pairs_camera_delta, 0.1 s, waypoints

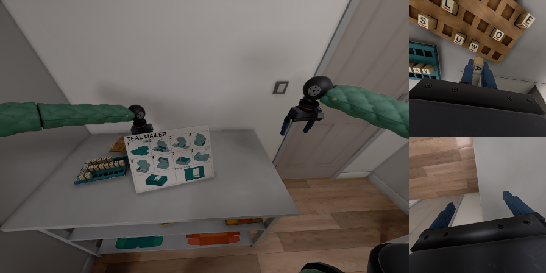R 429 -24 654, 0 78 63, -99 9 -11, 110. L -368 34 867, 0 77 63, 98 -12 15, 19. Base. Camera 1477, 0 -77 -63

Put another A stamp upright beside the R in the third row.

R: position x=+0 y=+0 z=+1 rotation rx=+0.1 ry=+0.0 rz=-0.1 | L: position x=-11 y=+5 z=-11 rotation rx=-0.1 ry=-4.6 rz=-3.7 grip=-10 | base forward=+0 left=+0 turn_left=+0.0
